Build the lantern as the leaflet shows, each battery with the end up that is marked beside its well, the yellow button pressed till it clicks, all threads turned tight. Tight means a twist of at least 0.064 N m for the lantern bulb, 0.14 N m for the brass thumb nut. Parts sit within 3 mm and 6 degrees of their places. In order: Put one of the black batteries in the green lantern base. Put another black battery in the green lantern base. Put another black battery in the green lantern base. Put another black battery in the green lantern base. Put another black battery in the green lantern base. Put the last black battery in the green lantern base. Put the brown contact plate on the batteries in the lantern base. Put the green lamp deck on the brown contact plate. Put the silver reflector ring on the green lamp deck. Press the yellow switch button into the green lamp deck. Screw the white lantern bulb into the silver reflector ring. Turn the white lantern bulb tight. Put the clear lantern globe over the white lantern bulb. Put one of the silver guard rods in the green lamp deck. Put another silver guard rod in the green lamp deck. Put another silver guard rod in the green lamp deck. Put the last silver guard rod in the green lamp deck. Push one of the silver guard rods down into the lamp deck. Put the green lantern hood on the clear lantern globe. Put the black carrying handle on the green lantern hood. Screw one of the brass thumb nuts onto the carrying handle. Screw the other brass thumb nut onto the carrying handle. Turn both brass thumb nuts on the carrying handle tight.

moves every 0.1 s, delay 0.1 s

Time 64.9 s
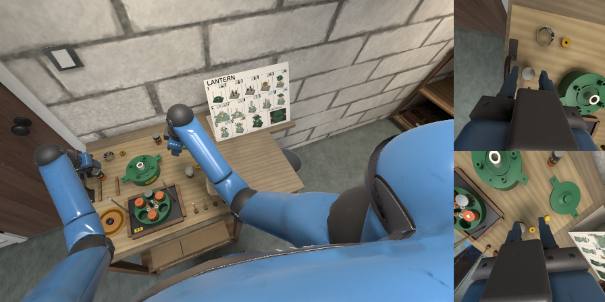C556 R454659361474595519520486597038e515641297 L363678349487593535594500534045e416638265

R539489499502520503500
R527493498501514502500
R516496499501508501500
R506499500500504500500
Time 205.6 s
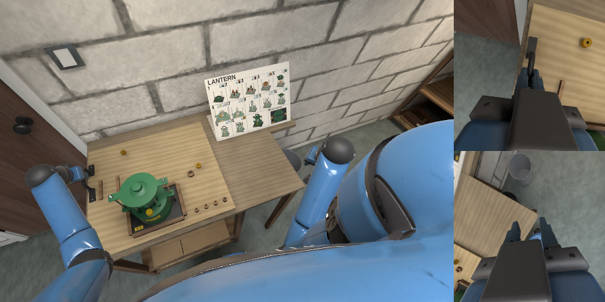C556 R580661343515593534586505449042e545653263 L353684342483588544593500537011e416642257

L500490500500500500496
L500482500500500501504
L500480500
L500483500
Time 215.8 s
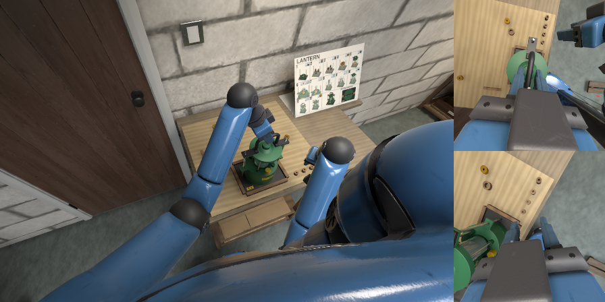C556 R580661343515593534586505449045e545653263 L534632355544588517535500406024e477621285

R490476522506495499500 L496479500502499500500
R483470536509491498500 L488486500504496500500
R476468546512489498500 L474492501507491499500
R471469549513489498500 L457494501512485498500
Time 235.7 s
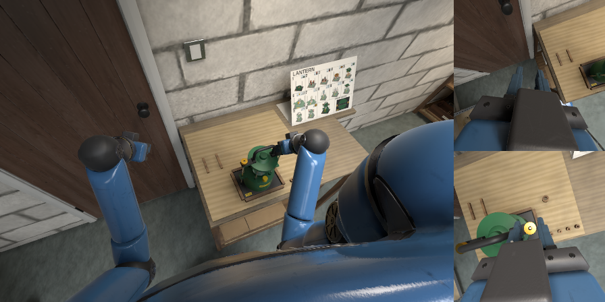C556 R554662364488585551597500523033e545653266 L431631342493579562598518488029e441647256

R500484500
R500483500
R500486500
R500492500
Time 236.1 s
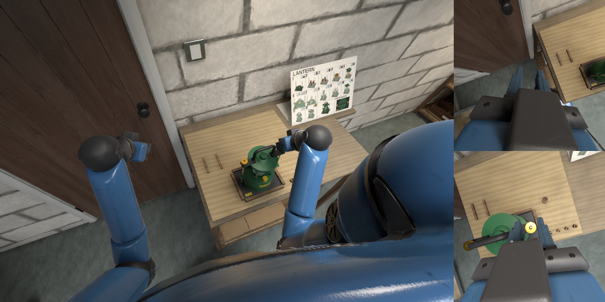C556 R554657364488585551597500523033e546653269 L431631342493579562598518488029e441647256

hold
hold
hold
B499499500
B495496500
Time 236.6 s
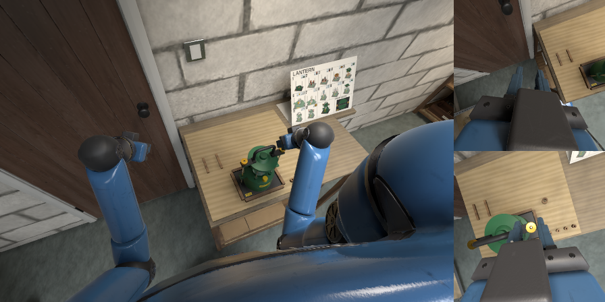C556 R554655364488585551597500523033e547653271 L431631342493579562598518488029e441647256

B490492500
B484487500
B479482500
B474479500
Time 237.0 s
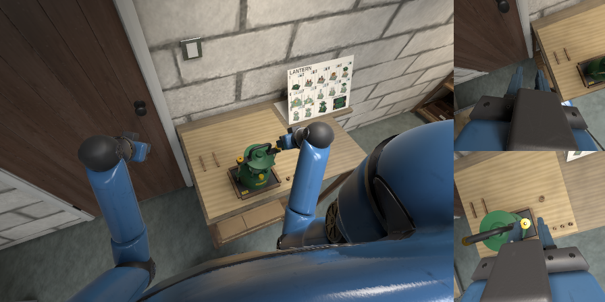C556 R554655363488585551597500523033e546652271 L432631342494579561598517488029e441647257

B471476500
R501499499 B468473499
B465470499
B462469500
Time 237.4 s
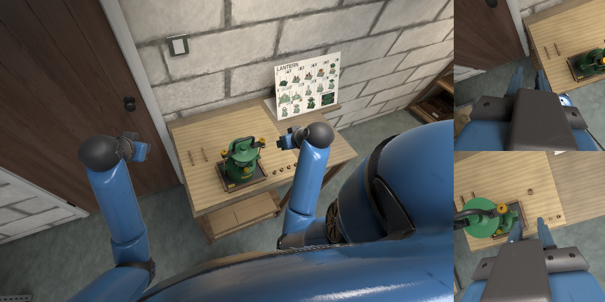C556 R554655364488585551597500523033e545653272 L431631342494579562598518488029e439647258

B461468500
B461467500
B461467500
B462468500
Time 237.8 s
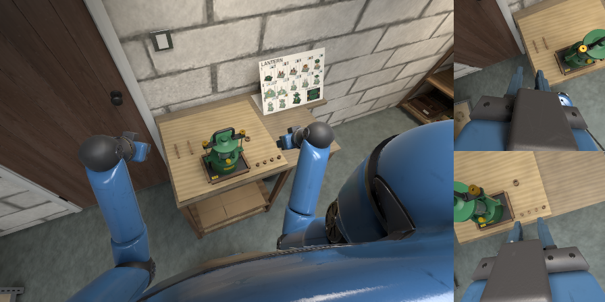C556 R554655364488585551597500523033e546653271 L431631342493578562598518488029e440647257

B464470499
B466472499
B469475500
B474478500
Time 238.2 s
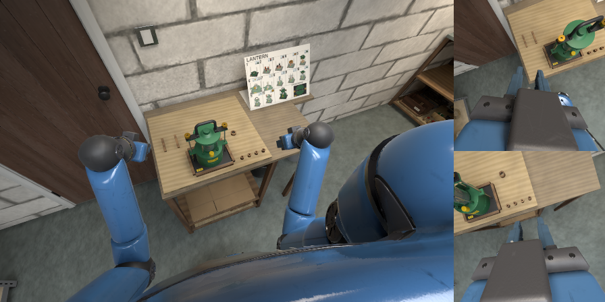C556 R554655364488585551597500523033e546653271 L431631342493578562598518488029e440647257

B478481500
B482485500
B487490500
B493494500
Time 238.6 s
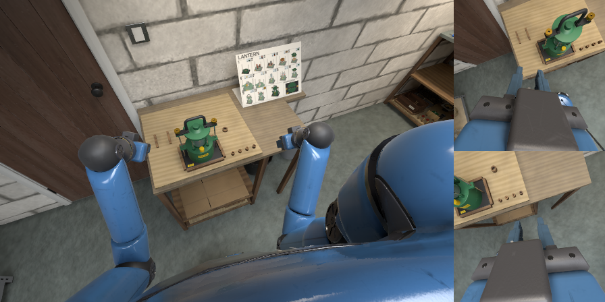C556 R553655364488585551597500523033e546653271 L431630342493578562598518488029e440647257

hold
hold
hold
hold
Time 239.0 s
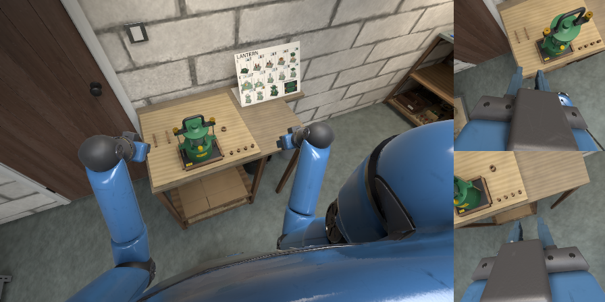C556 R554655364488585551597500523033e547653271 L431631342493579562598518488029e441647256

hold
hold
R493497508500492495496 L498507508499493495500
R482494518500483490500 L493516519497485488500
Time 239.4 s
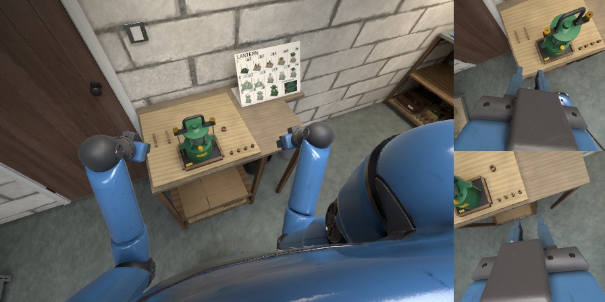C556 R553655364488585551597499524033e546653271 L431631343493579561598517489029e440647257

R471491529499474485500 L489526530495476482500
R464490537499467480500 L487533537494469478500
R460490538499463479500 L489533533494465477500
R460492535498462480500 L492529524494463477500
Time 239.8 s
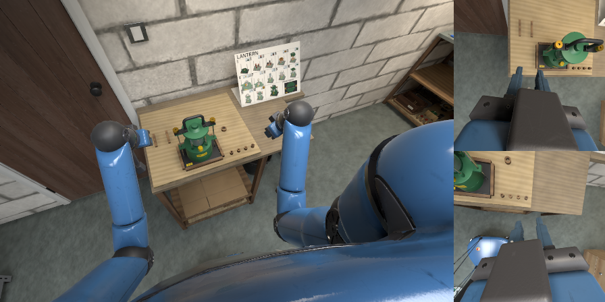C556 R538650379490589544569474568029e545648291 L427645357494586551593486534029e439643264

R460495528498461481500 L496524514494462479500
R459499522498460482500 L498520506493461480500
R459505517497459483500 L501516501493461481500
R460509513497459484500 L503513500493460483500
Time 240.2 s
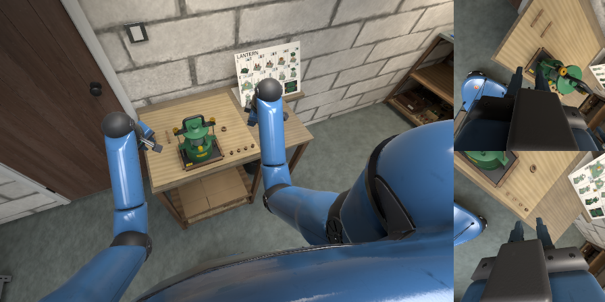C556 R522650390492593536518466592029e539643303 L425654362496592540557470576029e438641269

R461509511496459485500 L506510504493459484500
R464508510496459486500 L509508509493459485500
R467506509495459488500 L513505514492459487500
R470504508494458489500 L516502518492459489500
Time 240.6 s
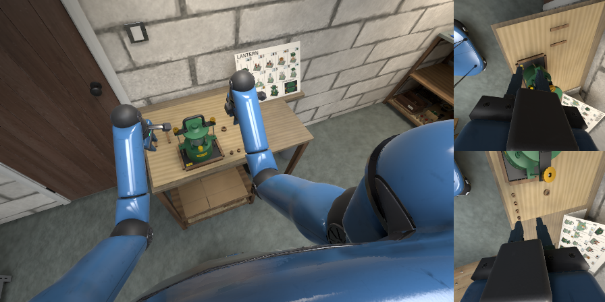C556 R504654395495597523446478581029e529635314 L429658365497597525486475596029e439635278

R472501508494457490500 L519499522492458490500
R473500508494457491500 L521498526492457491500
R475500507493458493500 L521496528492458493500
R476500507493459495500 L521496528492459495500
